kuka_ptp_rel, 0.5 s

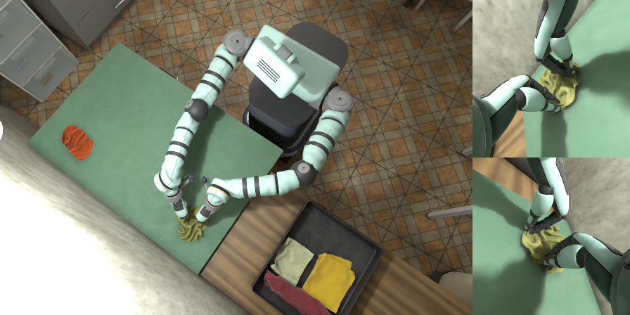R joints 111 22 -35 25 92 -78 -7, 804 -34 13, 1 2 -100, 66 75 2, 0, tips 15 42 104, 17 49 105, 4 38 104. L joints 123 37 -91 62 93 -70 78, 774 37 14, 2 0 -100, -100 4 -2, 0, tips 13 -35 106, 18 -45 106, 4 -42 106. Torso joints 39. Base. Camera 761 195 1245, -20 -15 -97, -57 82 -1

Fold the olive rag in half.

R: PTP_REL {A1 0.14, A2 0.31, A3 0.06, A4 0.79, A5 0.04, A6 -0.64, A7 0.82}
L: PTP_REL {A1 0.44, A2 0.34, A3 0.17, A4 0.46, A5 0.35, A6 -0.55, A7 0.18}
L: SET_thumb({thumb_x 0.5, thumb_y -3.4, thumb_z -3.0})
L: SET_index({index_x -0.6, index_y 2.3, index_z -2.0})
L: SET_middle({middle_x 0.1, middle_y 1.1, middle_z -0.9})
